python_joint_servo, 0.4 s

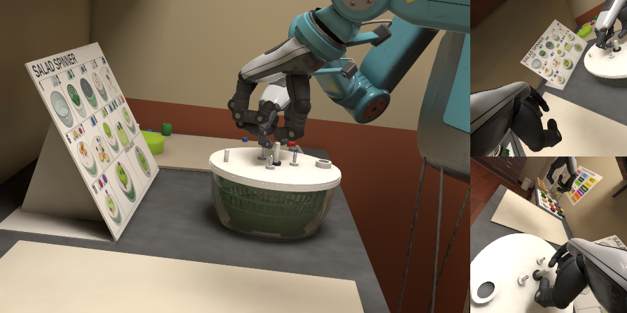R joints 8 28 -12 127 31 -85 4, 398 -206 141, 0 0 -100, 90 43 0, 15, tips 17 25 106, 18 67 108, 7 44 68. L joints 79 22 -79 71 82 -55 -9, 571 47 222, 0 0 -100, -57 82 0, 10, tips 18 -29 107, 18 -65 108, 7 -44 74. Torso joints 473. Base. Camera 985 735 402, -46 -85 -25, -89 45 11
right.servo_j([0.137, 0.482, -0.207, 2.210, 0.546, -1.491, 0.067])
right.gripper.move(0.015)
right.move_thumb(0.017, 0.025, 0.106)
right.move_index(0.018, 0.067, 0.108)
right.move_middle(0.007, 0.044, 0.068)
left.servo_j([1.379, 0.387, -1.379, 1.243, 1.436, -0.960, -0.161])
left.gripper.move(0.010)
left.move_thumb(0.018, -0.029, 0.107)
left.move_index(0.018, -0.065, 0.108)
left.move_middle(0.007, -0.044, 0.074)
torso.move(0.473)
base.move(0.000, 0.000, 0.000)

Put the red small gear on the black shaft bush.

right.servo_j([0.098, 0.619, 0.067, 2.304, 0.813, -1.600, 0.012])
right.move_thumb(0.017, 0.026, 0.106)
right.move_index(0.018, 0.068, 0.108)
right.move_middle(0.007, 0.044, 0.073)
left.servo_j([1.378, 0.387, -1.380, 1.242, 1.435, -0.959, -0.162])
left.move_thumb(0.018, -0.030, 0.107)
